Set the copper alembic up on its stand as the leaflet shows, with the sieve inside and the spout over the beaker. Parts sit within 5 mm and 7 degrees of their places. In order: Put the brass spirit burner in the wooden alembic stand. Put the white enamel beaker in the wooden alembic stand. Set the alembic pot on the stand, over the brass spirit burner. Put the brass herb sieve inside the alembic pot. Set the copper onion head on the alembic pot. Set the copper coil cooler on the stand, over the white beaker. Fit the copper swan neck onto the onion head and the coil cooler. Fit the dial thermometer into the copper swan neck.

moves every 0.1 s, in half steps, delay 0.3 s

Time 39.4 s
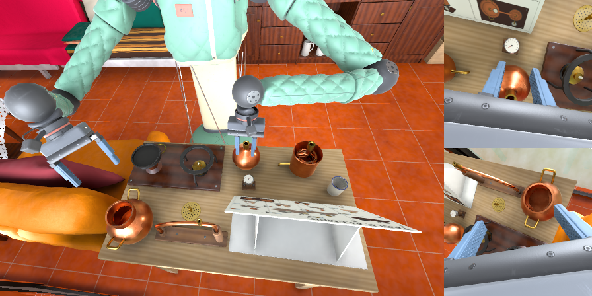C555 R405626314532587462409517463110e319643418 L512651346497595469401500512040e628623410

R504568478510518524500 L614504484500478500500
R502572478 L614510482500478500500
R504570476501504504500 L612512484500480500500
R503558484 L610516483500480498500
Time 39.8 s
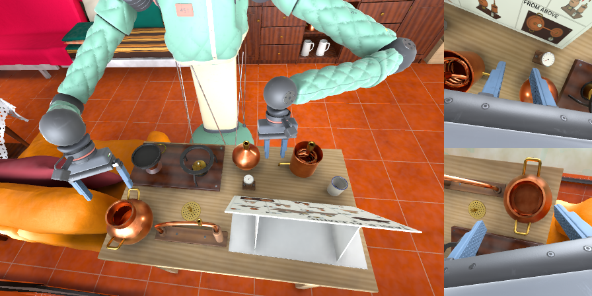C555 R406643309509594468403502477110e325644412 L536652342501595468400500496040e642614425

R500536488 L612518484498478498500
R499514496 L610522484498480500500e529462547
L614522482498478500500e527460545
L608522483500478500500
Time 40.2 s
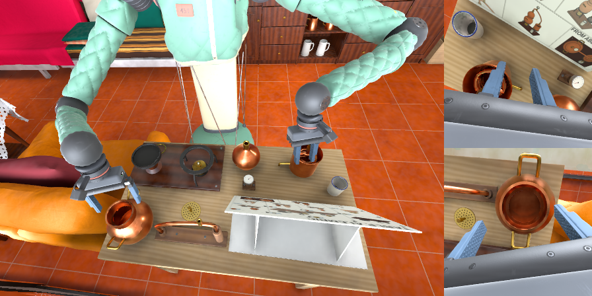C555 R407655305507595468402500479110e327647413 L559656338506595469402500481040e651605439

L602528484500478500500
L584542481500484500500
L560552479500492498500
L533548483
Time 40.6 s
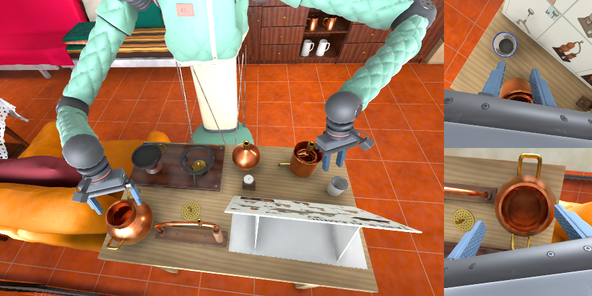C555 R407655304507594468402500479110e327647413 L585663334511595470406500465040e657596448

L512532490
L503516496498500500500
hold
hold
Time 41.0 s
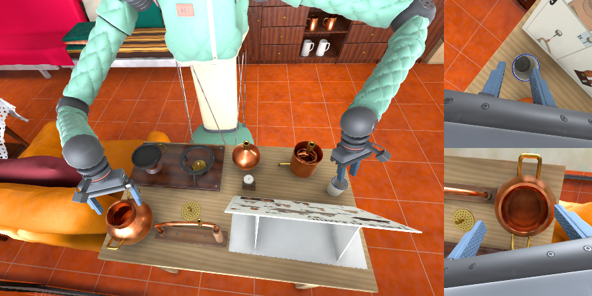C555 R407656304507595468402500479110e327647413 L591672331512595471407501463040e657598449

hold
hold
hold
L496496501
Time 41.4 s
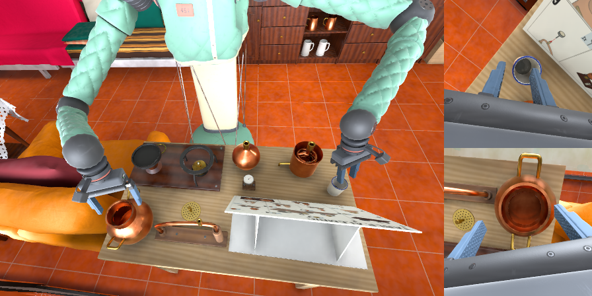C555 R407655304507595468402500479110e327647413 L592673331512595470407500463040e657598449

R497496504 L494496501
hold
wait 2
L498496502500500500534
hold
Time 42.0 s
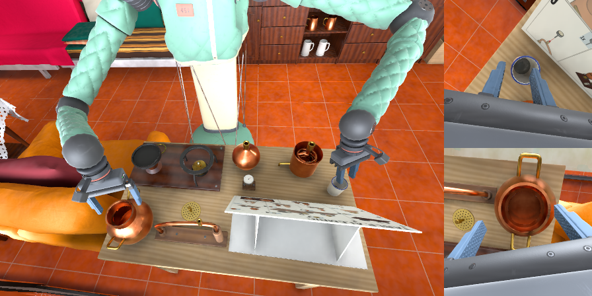C555 R407655305507594468402500479110e327647413 L591673330512595470407500463040e656599449

hold
hold
hold
hold
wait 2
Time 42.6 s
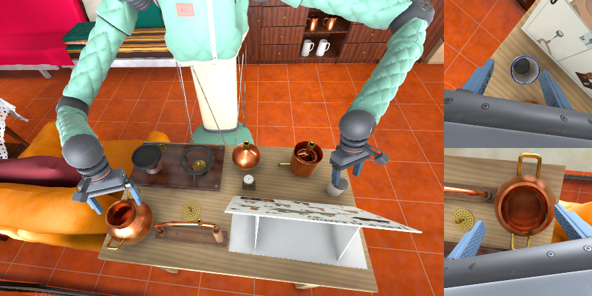C555 R407655305507594468402500479110e327647413 L591673330512595470407500463074e656599449

L495496503
L487496504500498500500
L481504503
L480522499
L485538493
L493538491
L499532492
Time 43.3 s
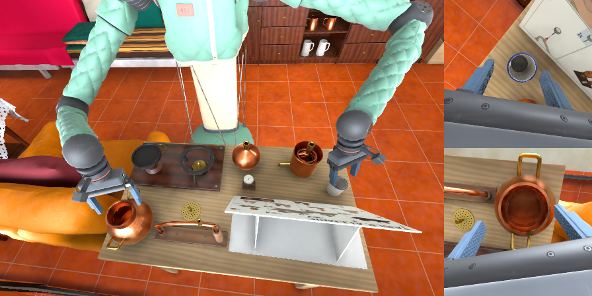C555 R407655305507594468402500479110e327647413 L588675330512595471408500462074e655601447

L503522494
L501514496
hold
hold
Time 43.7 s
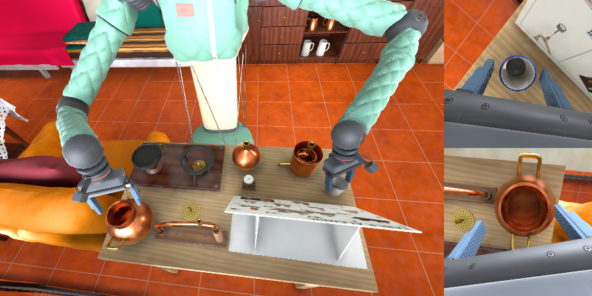C555 R407655304507595468402500479110e327647413 L588682328512595471408500462074e654605446

hold
L500496502500498500467
hold
hold
hold
